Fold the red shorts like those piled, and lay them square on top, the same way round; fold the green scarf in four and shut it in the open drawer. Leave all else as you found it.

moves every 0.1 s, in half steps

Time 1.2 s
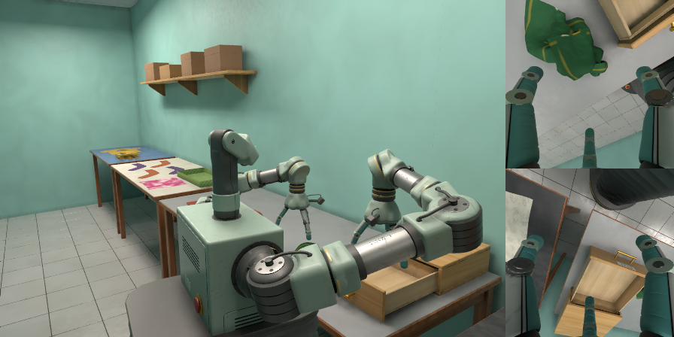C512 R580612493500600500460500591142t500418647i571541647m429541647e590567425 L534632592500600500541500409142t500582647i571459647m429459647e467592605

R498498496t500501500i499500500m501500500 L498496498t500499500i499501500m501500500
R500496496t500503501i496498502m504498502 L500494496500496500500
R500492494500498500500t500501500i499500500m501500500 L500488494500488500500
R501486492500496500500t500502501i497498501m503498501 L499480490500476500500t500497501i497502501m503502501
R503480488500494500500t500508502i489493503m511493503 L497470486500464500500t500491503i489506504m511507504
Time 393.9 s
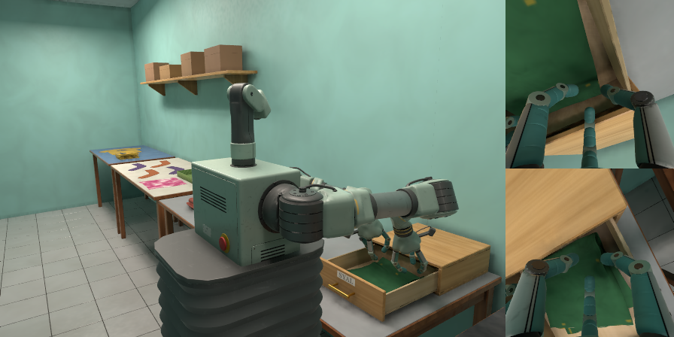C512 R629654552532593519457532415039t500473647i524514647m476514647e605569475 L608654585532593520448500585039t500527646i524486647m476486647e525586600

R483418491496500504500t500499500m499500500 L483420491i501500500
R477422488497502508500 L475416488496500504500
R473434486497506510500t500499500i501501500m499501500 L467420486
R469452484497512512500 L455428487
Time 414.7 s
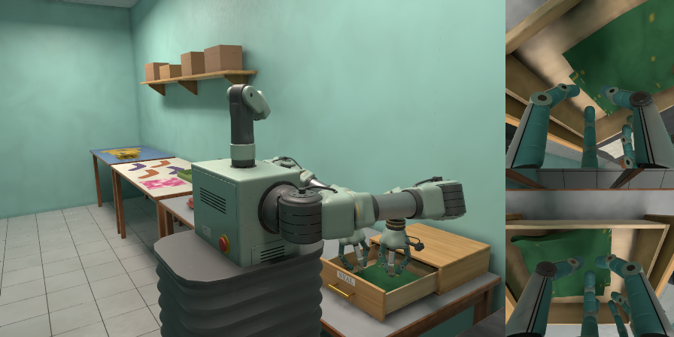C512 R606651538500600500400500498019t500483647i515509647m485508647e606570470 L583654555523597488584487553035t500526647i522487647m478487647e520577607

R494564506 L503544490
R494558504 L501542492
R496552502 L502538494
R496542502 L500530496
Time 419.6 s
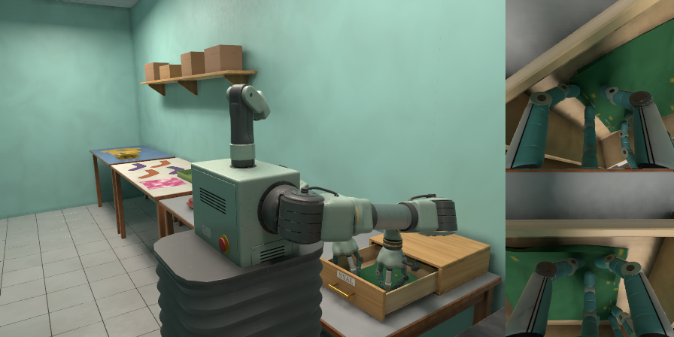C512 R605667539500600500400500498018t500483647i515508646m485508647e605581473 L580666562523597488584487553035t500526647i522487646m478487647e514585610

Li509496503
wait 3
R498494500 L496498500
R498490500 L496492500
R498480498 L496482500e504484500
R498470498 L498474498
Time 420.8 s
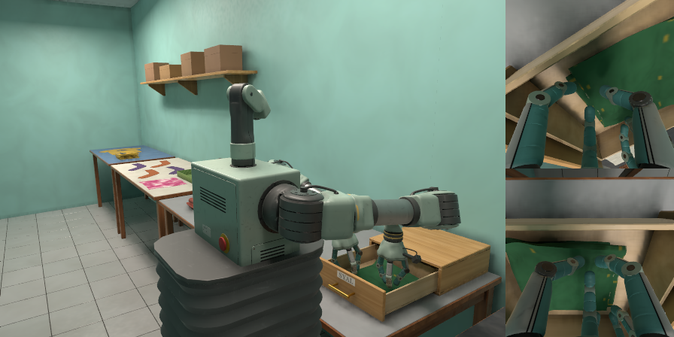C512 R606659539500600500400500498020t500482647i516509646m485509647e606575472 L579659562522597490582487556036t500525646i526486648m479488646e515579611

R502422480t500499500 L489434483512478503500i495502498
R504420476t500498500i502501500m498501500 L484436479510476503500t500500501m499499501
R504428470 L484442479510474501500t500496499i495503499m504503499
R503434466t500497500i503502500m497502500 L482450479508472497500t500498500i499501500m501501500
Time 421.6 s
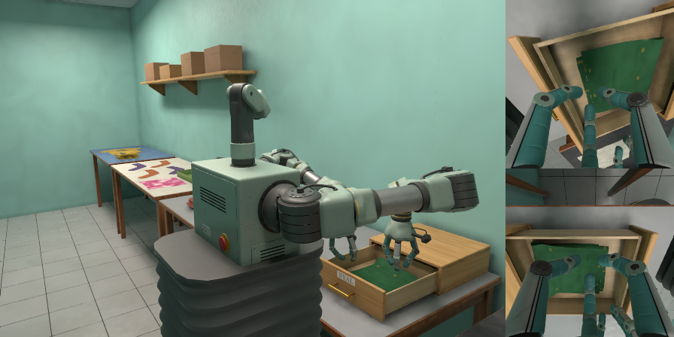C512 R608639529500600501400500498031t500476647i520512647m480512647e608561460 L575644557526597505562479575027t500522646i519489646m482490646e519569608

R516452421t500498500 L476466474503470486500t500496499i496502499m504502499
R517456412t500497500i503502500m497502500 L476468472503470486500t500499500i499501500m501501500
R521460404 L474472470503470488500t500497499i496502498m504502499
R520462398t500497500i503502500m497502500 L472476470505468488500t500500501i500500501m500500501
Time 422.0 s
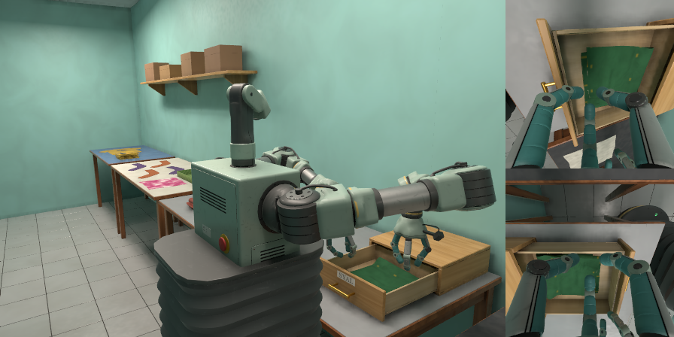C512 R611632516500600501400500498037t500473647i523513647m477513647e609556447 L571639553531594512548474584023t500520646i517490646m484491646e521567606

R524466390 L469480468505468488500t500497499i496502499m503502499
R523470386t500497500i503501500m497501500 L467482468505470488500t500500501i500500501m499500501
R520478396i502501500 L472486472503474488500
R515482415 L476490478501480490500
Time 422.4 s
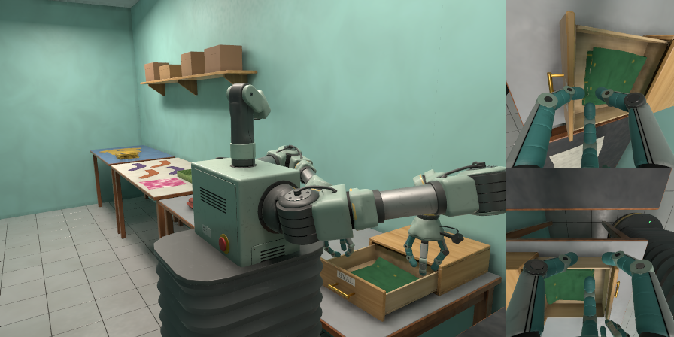C512 R615628499500600501400500498043t500470647i526515647m474515647e608553430 L567636548535592519532469589020t500519647i515491646m484491646e526565602

R508490445 L485496487502486494500
R504492472498500498500 L489498493
hold
L496498500
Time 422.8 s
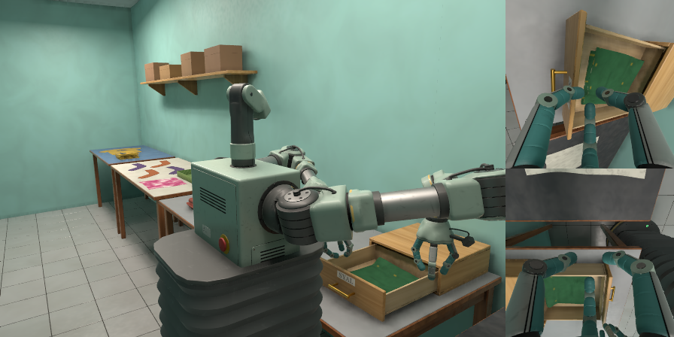C512 R616627492500600500400500498045t500470647i526515647m474515647e607553424 L566636547536591522526468591021t500519647i516491646m484491647e528565599

hold
hold
L493498492504506500500t500499500
L489500485510514499500i499500500m501500500
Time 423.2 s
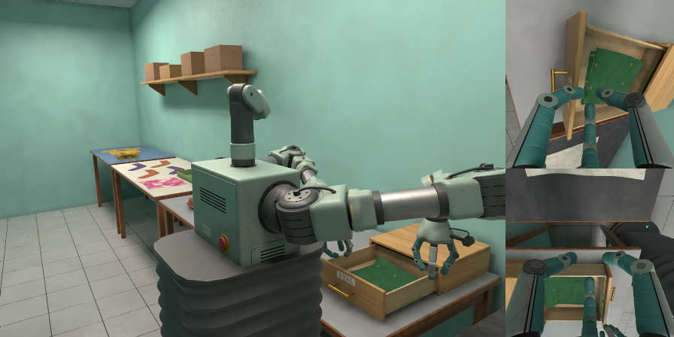C512 R616627492500600500400500498045t500470647i526515647m474515647e606552424 L566636547536591522526467591021t500519647i516491646m484491647e529565599

L482502473516524499500t500495498i495503498m505503498
L477506466522532498500t500497500i498501500m503501500
L477512462526538498500t500495498i494503497m506503497e547474438
L477516462528542498500t500499501i499500501m501500501
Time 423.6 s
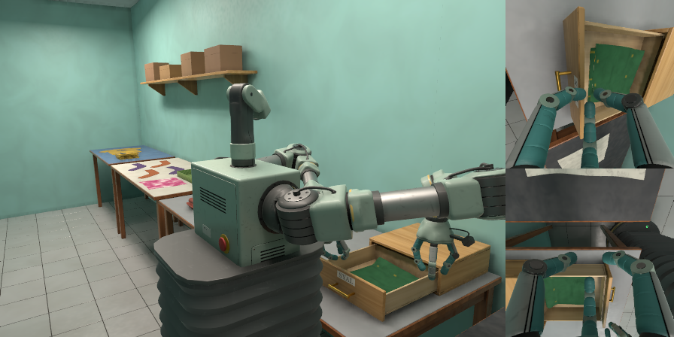C512 R616627492500600500400500498045t500470647i526515647m474515647e606552424 L563637543539588525536460584014t500515646i513492646m487492646e534562593

L479520463530542498500t500495498i494503497m506503497
L481524465530542498500t500499501i501500502m500500502e550474416
L486528469528540500500t500497499i497502499m504502499e548464400
L488534471528536500500t500493496i491505495m509505495e549454386
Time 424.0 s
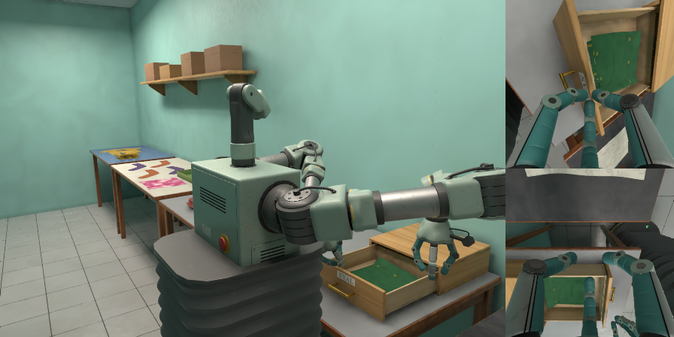C512 R616627492500600500400500498045t500470647i526515647m474515647e607552424 L561641537547583529555446564008t500512646i510494646m490494646e542558579

L490544477526532500500t500499500i499501500m501501500e548452364
L492552479526530498500t500496499i495503498m505503498e545462350
L495552484522524498500t500504502i503498502m497498502e535474357
L495544490518518499500t500497498i495503497m506503497e525486380
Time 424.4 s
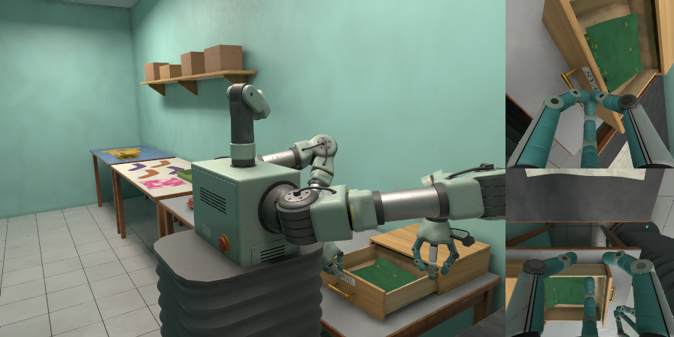C512 R616627492500600500400500498045t500470647i526515647m474515647e607553424 L560648533553578532563438546001t500509645i507496644m493496645e550551557

L498528496512512499500t500502502i503498502m497498502e514490423
hold
Lt500502502
hold
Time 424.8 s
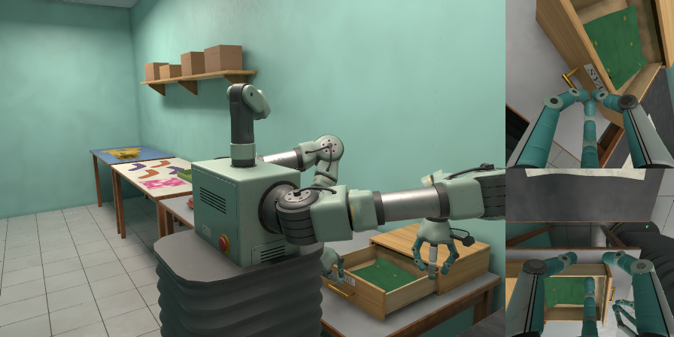C512 R616627492500600500400500498045t500470647i526515647m474515647e607552424 L560652532555577533566436540006t500511647i510495646m491495646e551550547

hold
hold
L500500502
L502502504
L509506507
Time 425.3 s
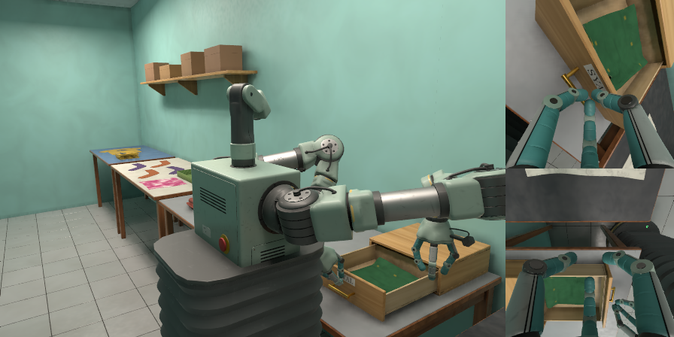C512 R616627492500600500400500498045t500470647i526515647m474515647e607552424 L561652532555577533566436540007t500511647i510494646m490494646e551550547

L513508511500498500500e499502514
L517508515e497502518
L519506517e498496522
L523502518e494502533
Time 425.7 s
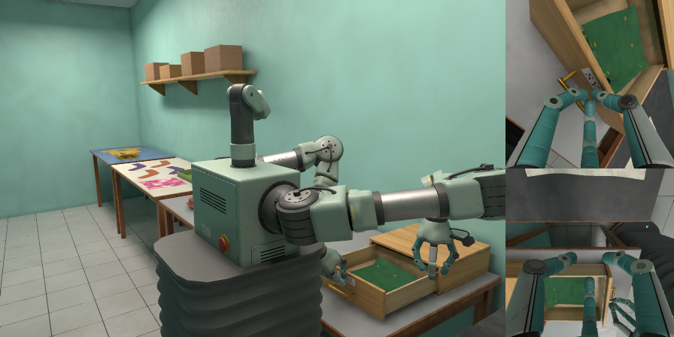C512 R616627492500600500400500498045t500470647i526515647m474515647e607553424 L563654534555577534565436540007t500511647i510494646m490494646e551551549

L525500518e495500540
L528498520e493502545
L532498524t500505502e492504549
L538500527t500508504
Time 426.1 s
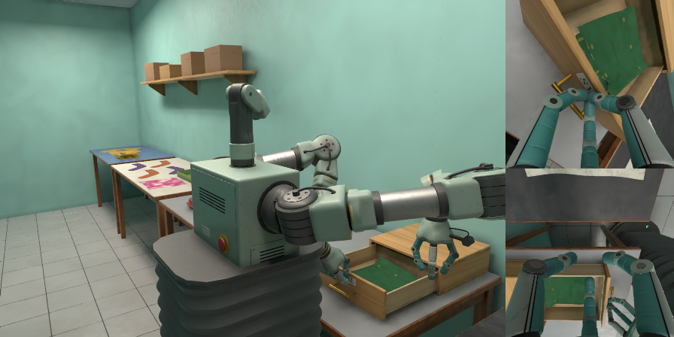C512 R616626492501600500400501498045t500470647i526515647m474515647e607552424 L567654536554577534566436540003t500505643i510494646m490494646e550551554

L542500529t500510504e488508557
L546500531t500511505e487512561
L549498532t500512505e485512561
L553498536t500513506e484508555
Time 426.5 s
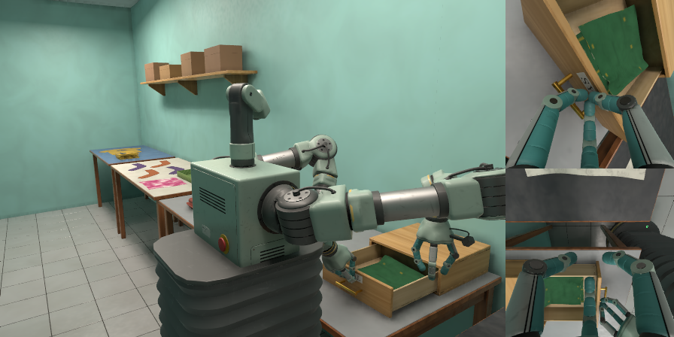C512 R616627492500600500400500498045t500470647i526515647m474515647e607552424 L573654540554577534566436540004t500507644i510494646m490494646e549552562

L555498538t500514506e485502545
L559498540t500514506e485500543
L561496541e487500537
L564496543t500513505e487502535
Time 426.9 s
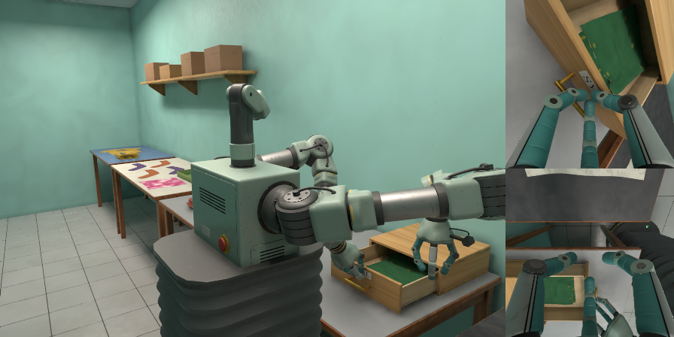C512 R616627492500600500400500498045t500470647i526515647m474515647e607553424 L581654545554577534566436540006t500510646i510494646m490494646e547553568

L566496545e487500535
L568496545t500513505e488504531
L568496545e490506527
L566494545e492510523
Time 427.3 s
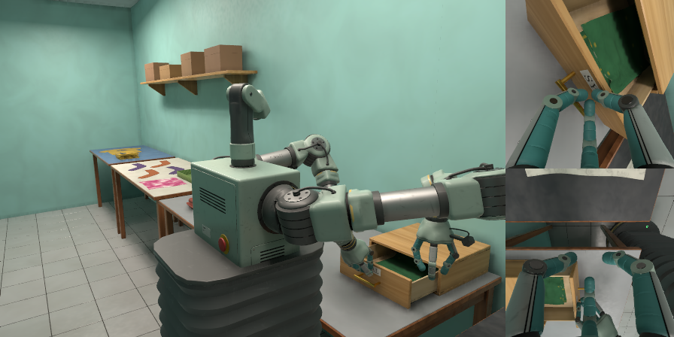C512 R616627492500600500400500498045t500470647i526515647m474515647e607552424 L590654550554577533566436540007t500512647i510494646m490494646e545553572

L565494543e492512523
L564494543e493512519
L564494543t500511504
L559494542e494522521
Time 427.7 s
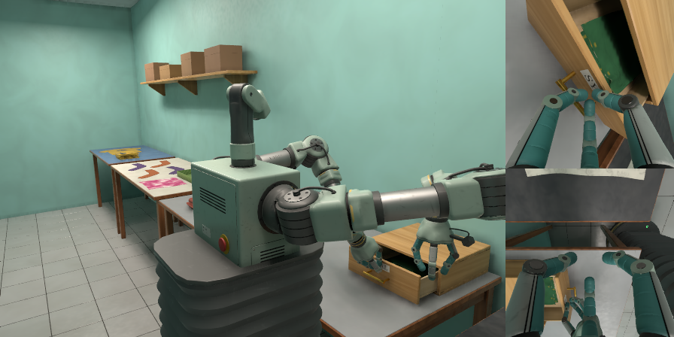C512 R616627492500600500400500498045t500470647i526515647m474515647e607552424 L601654557554577534566436540008t500512647i510494646m490494646e544554575

L557494540e492528525
L553494538e492530525
L551494536e495526516
L547494533e499522508
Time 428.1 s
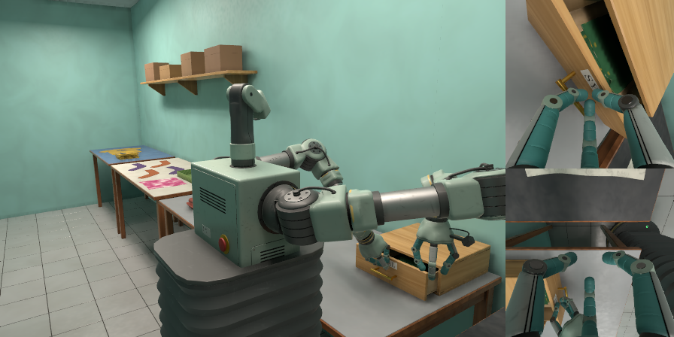C512 R616626492500600500400500498045t500470647i526515647m474515647e607552424 L609654562554577533566436540008t500512647i510494646m490494646e543558578

L542496531t500510503e500520504
L536496527e502516500
L534494525
L530494524
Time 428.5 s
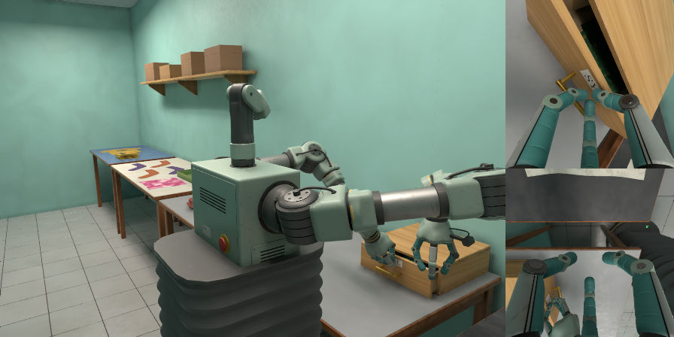C512 R616627492500600500400500498045t500470647i526515647m474515647e607552424 L614654565554577533566436540007t500512647i510494646m490494646e543560579

L528494522
L523494518t500510504
L519494517
Lt500509504
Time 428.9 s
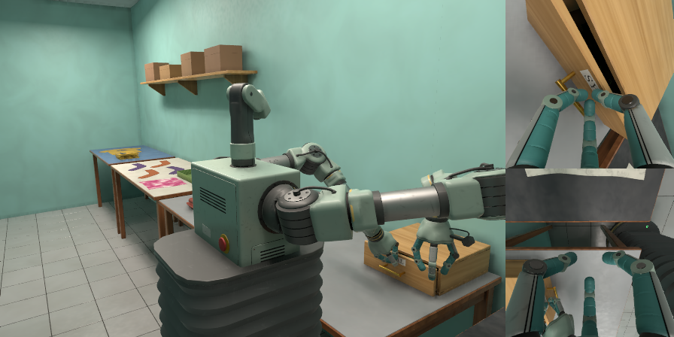C512 R616627492500600500400500498045t500470647i526515647m474515647e607552424 L618654568554577534566436540007t500512647i510494646m490494646e543561578

hold
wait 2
L502496506t500509503
L505496508e498512504
L507496510e497518508
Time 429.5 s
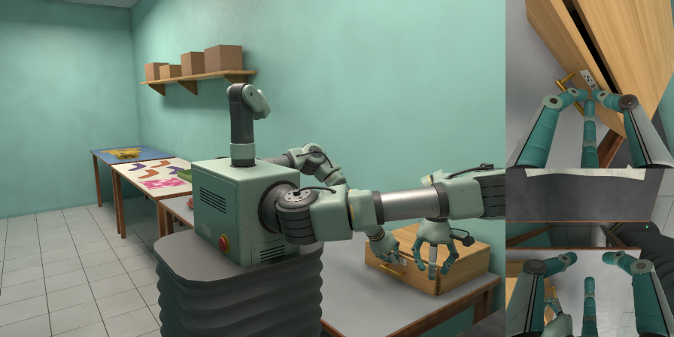C512 R616627492500600500400500498045t500470647i526515647m474515647e607552424 L619654568554577533566436540007t500512647i510494646m490494646e543562579

L509496511e497524510
L511496511
L511496511
L511496511
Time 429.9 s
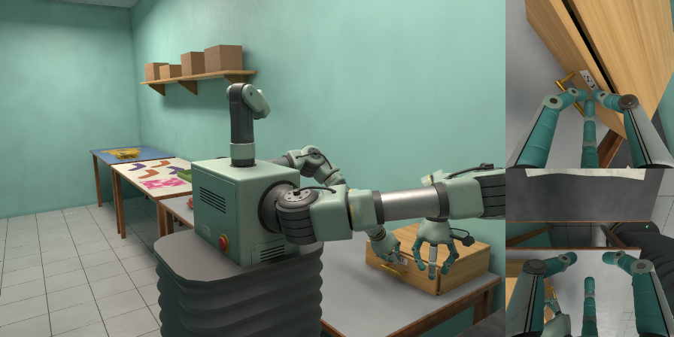C512 R616626492500600500400500498045t500470647i526515647m474515647e607552424 L620654569554577534566436540007t500511646i510494646m490494646e543564580

L511496511
L511496511
L511496511
L511496511
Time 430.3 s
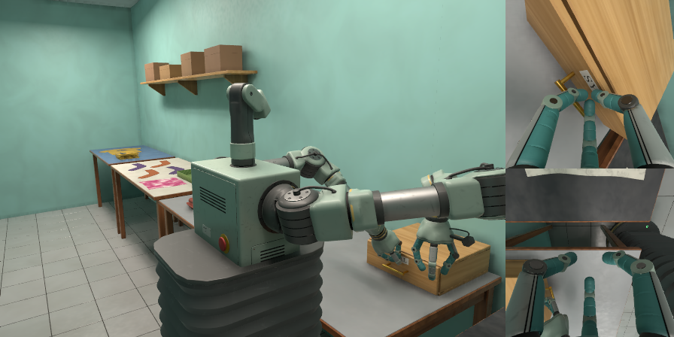C512 R616627492500600500400500498045t500470647i526515647m474515647e607552424 L622654570554577534566436540007t500511646i510494646m490494646e543565580

Lt500509504
R498498502
Lt500511505
Lt500512505
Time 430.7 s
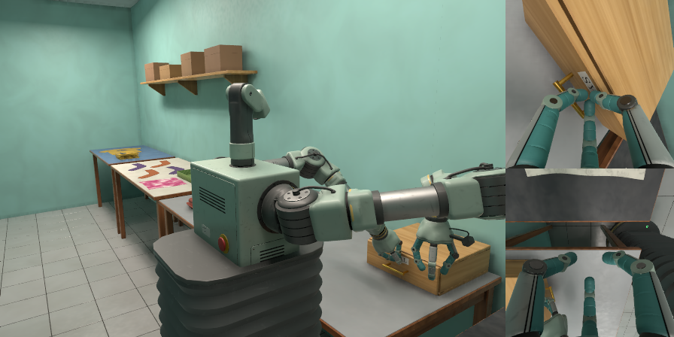C512 R616627492501600500400501498045t500470647i526515647m474515647e607552424 L622654570555577534565436540005t500508645i510494646m490494646e543565580

Lt500513505
Lt500514505
hold
L505498508t500515506
L507496508t500515506
L509496509t500516506
L511498511
L511498511t500517507
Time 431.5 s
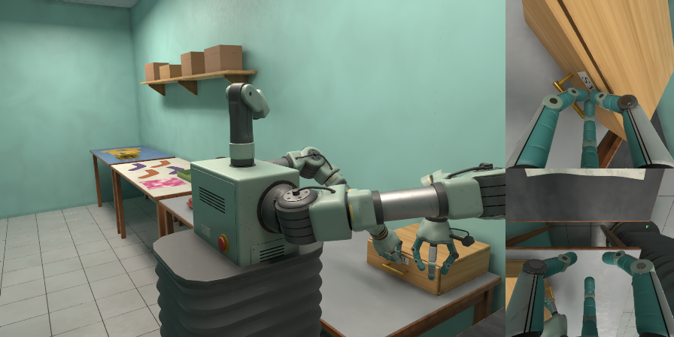C512 R616627492501600500400501498045t500470647i526515647m474515647e607552424 L622654570554577534566436540005t500508644i510494646m490494646e543565580

L511498511t500518507
Lt500519507
Lt500521508
hold
Lt500522508
Lt500523508
Lt500524509
L505498508
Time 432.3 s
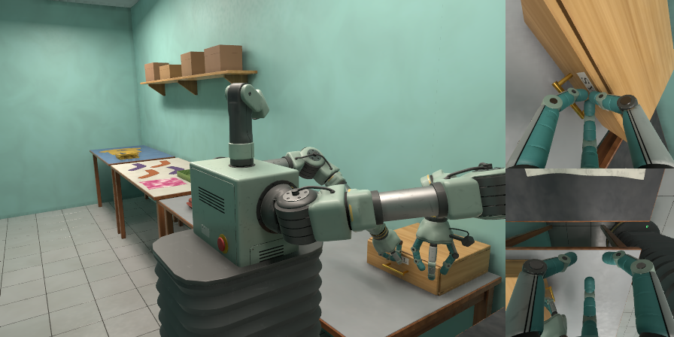C512 R616626492501600500400501498045t500470647i526515647m474515647e607552424 L623654570555577534566436540004t500507644i510494646m490494646e543565580

L498496504t500525509
L488494497t500525508
L479488492t500525508
L471482486
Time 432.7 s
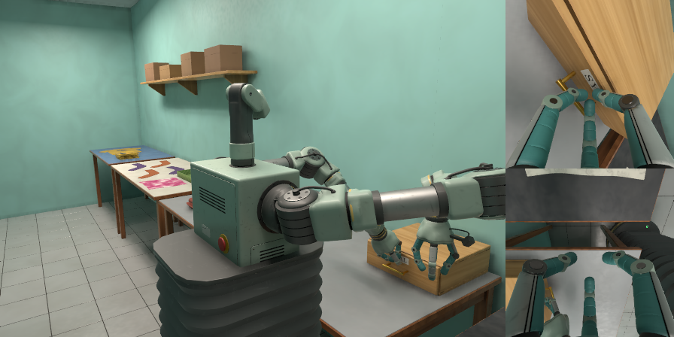C512 R616627492500600500400500498045t500470647i526515647m474515647e607552424 L621654570554577533566436540008t500513647i510494646m490494646e543564580

L463472483498498500500t500523504i504498500m496498500
L456466479494496502500
L452458480488494507500t500511500
L446452480485492511500t500502498i506497500m494497500e483452517
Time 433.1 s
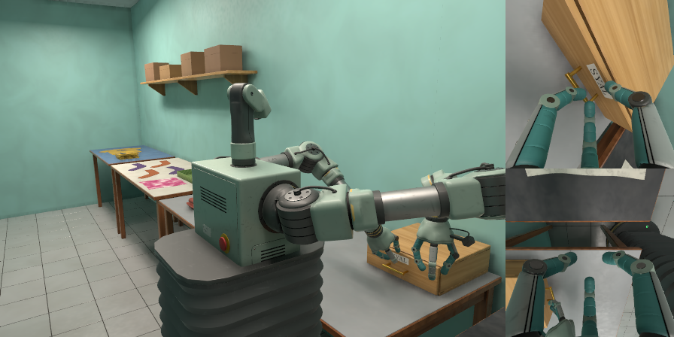C512 R616627492500600500400500498045t500470647i526515647m474515647e607552424 L615650567553578533566438543028t500536652i513492646m487492646e541559582

L443444484485490513500t500489496e479442518
L447444488487492511500t500488496i506497500m494497500
L455450489489494509500
L469466494
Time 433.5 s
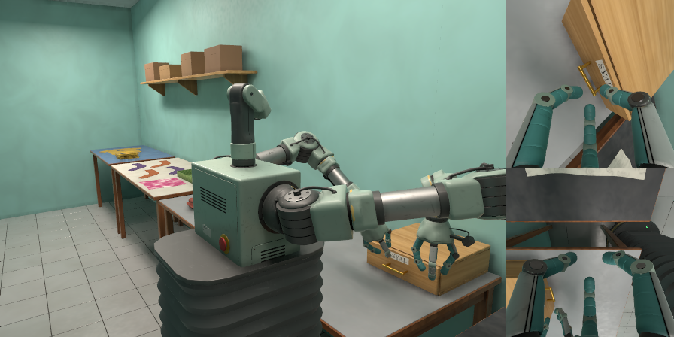C512 R616627492500600500400500498045t500470647i526515647m474515647e607552424 L608642564547583529567445550029t500525647i519489646m481489646e538551585

Lt500498499
L492492499498498502500
hold
hold
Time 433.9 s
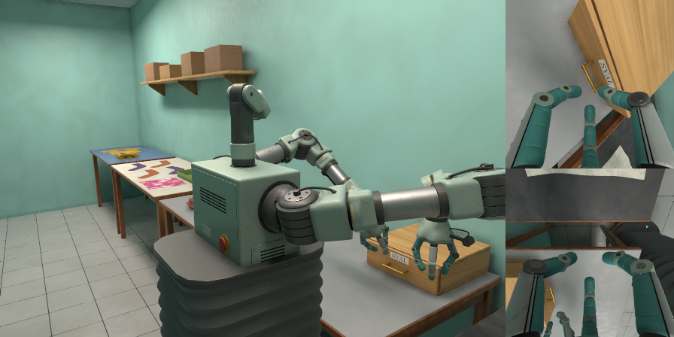C512 R616627492500600500400500498045t500470647i526515647m474515647e606552424 L606640564545585528567447552029t500523646i520489646m480489646e537549586

hold
Rt500496500i503502500m497502500 L492492501498500500500t500505500i504497500m496497500
R496496498t500488500i511506500m489506500 L486488503498498500500t500513500i511493500m489493500
R496494496t500480500i517510500m483510500 L478482504496496502500t500521500i518489500m482489500
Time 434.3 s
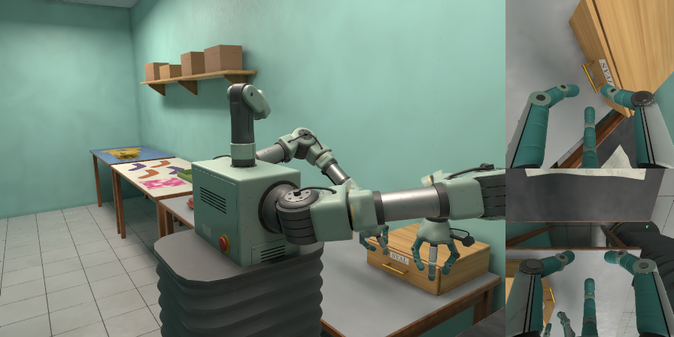C512 R616627492500600500400500498058t500462647i532518647m468518647e607552424 L605640564545585527567448552044t500531647i526485646m475485646e536548586

R494494496t500475500i522513500m478513500 L472478506494494504500t500525500i522487500m477487500
R494494496t500473500i524514500m476514500 L468476506492494505500t500527500i524486500m475486500
R494494496t500472499i525514499m475515499 L466476505492494507500t500527500i525486500m475486500
R494494494t500477500i523513499m477513499 L466476507492494507500t500527500i525486500m475486500
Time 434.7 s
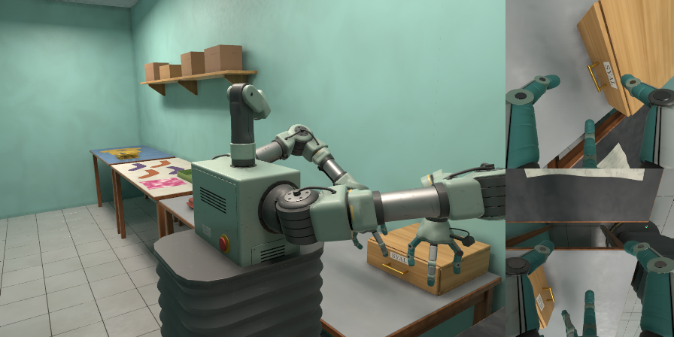C512 R616626492500600500400500498124t500429647i560534647m440535647e606552423 L601637565542587526567451556110t500564647i554469647m446469647e534545589

R494494494t500487500m485509499 L464474507492494507500t500520500i521488499m479488499
R494494494t500493500 L464476507492494505500t500512500i513492499
R494494494t500496499 L464476507492494505500t500507499
R494494494t500498499 L465478509492494505500t500504499m499499500
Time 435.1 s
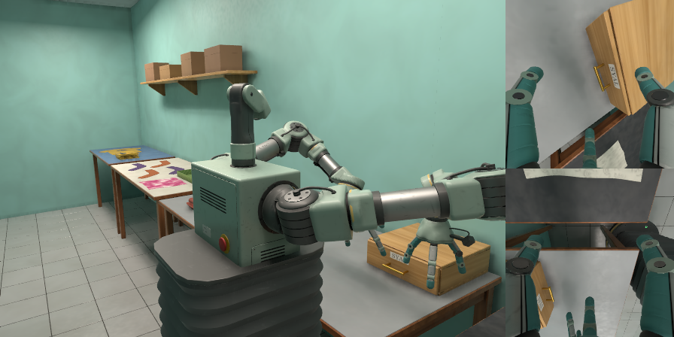C512 R615626491500600500400500498142t500418647i571541646m429541646e606552422 L596633566538589524566456560142t500581647i571459646m429459646e530542592

R496494494 L467478511492494507500t500502499
R496494494 L465480511492494507500
R496494494 L467480509492494507500t500499500
R494492494 L465480511492492507500
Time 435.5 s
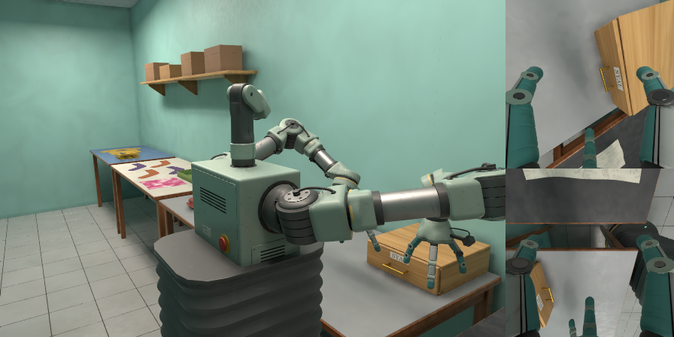C512 R615625490500600500400500498142t500418646i571541646m429541646e606552421 L591631567535591521566460563142t500582646i571459646m429459646e526540595

R494492494 L465482511492492507500
R494492494 L465482513492492505500
R494494494 L465486511492494505500
R494494494 L467486513492494505500e477490516
